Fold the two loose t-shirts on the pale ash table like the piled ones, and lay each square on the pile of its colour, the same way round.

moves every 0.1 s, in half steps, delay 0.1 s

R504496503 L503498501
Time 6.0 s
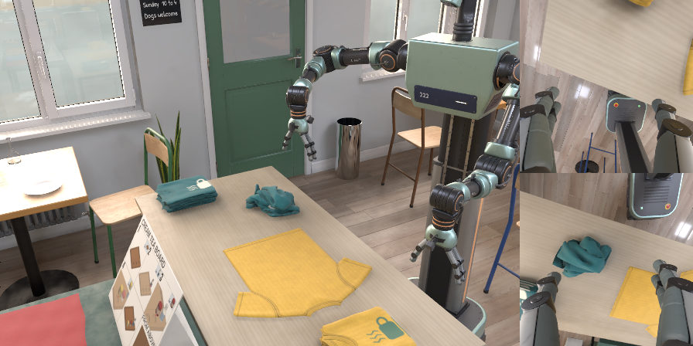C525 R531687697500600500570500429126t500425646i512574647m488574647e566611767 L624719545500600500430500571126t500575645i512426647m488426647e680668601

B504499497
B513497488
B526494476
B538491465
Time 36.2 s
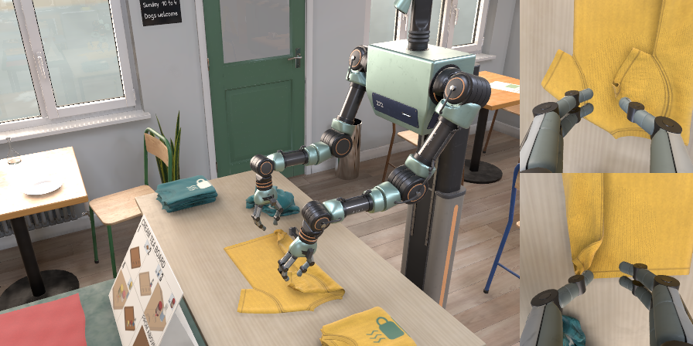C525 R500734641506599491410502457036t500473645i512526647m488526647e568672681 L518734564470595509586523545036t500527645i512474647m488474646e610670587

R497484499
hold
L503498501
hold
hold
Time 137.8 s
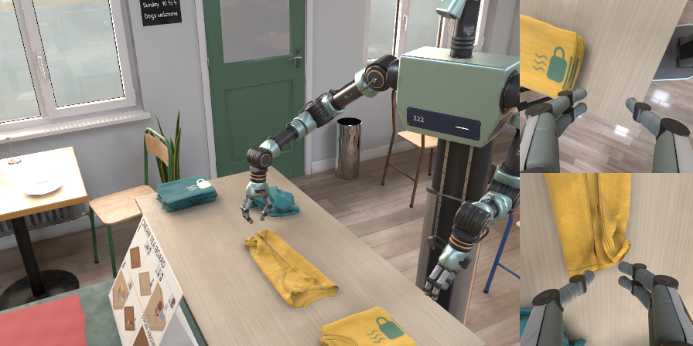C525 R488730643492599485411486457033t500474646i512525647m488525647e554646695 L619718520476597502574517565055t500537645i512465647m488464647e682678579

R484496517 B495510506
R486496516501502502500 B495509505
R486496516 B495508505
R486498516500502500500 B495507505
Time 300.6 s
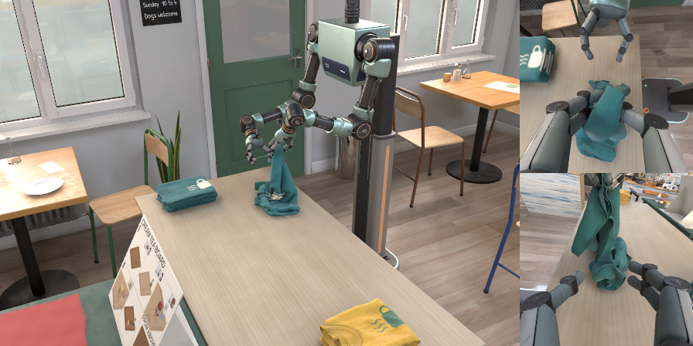C525 R492723758529548417411481458061t500461646i512539646m488538647e547675836 L513699730469585543590512542003t500509642i512490645m488489645e599677736

R473480492514502504500 L527462504503500505500
R473480492514502504500 L529464503501502506500
R476482492513502502500 L526464502
R475482495513502502500 L524466503502500504500
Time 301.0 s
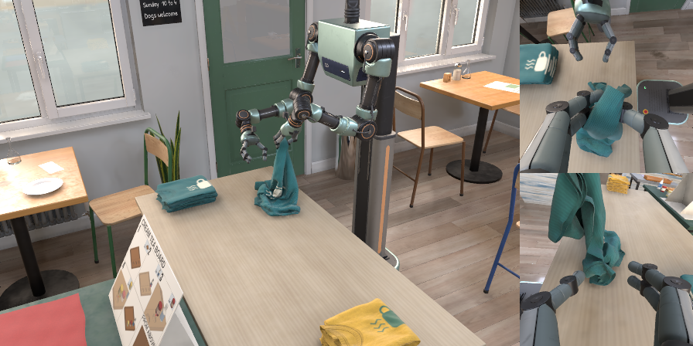C525 R486719757527556422411484458061t500461646i512539646m488538647e543674833 L518692731466583544590515541003t500509642i512490645m488489645e604678734

R478482496513502502500 L522470502502500504500
R479484495511502503500 L520474503500500504500
R486488496508502503500 L517476502500502504500
R493492499
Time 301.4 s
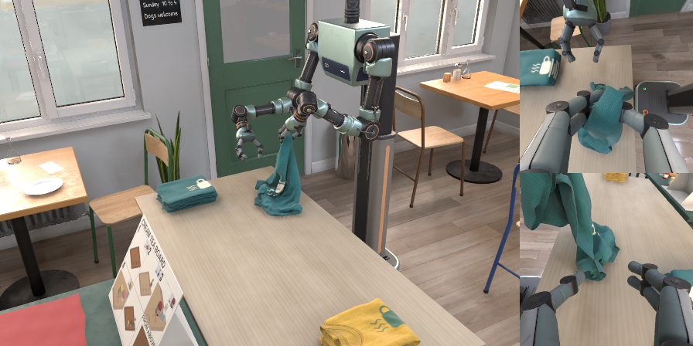C525 R481716756525563426410486458061t500461646i512539646m488538647e540672830 L522686731464582544589517542003t500509642i512490645m488488645e607678732

L505494502
hold
hold
hold
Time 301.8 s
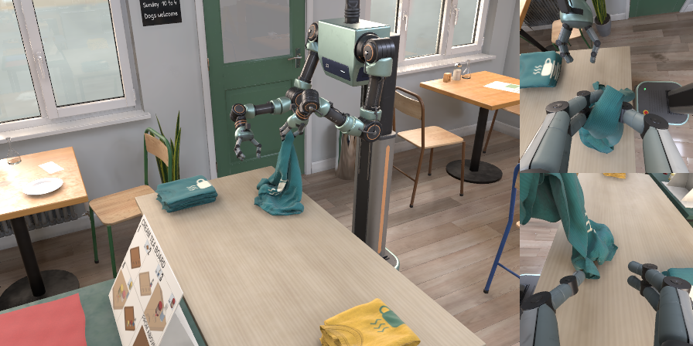C525 R481716756524564427410486458061t500461646i512539646m488538647e539672830 L522685731464582545590518541003t500509642i512490645m488488645e607678732

hold
hold
hold
hold
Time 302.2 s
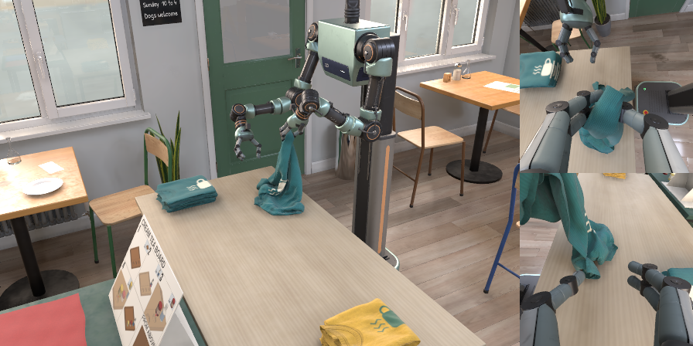C525 R481716756524564427410486458061t500461646i512539646m488538647e539672830 L522685731464582545590517541003t500509642i512490645m488488645e607678732

hold
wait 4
R502498504498500501500 L500486496499498503500
R503498505496500500500 L495472491497498506500
R504498507494498501500 L492464489494500510500
